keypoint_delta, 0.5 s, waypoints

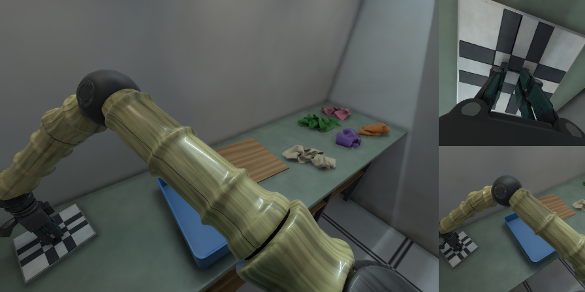R -609 666 360, -1 100 0, -76 0 65, 26. Base. Camera 706, 0 60 80, 100 0 0

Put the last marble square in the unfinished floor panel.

R500494500511500490488500509
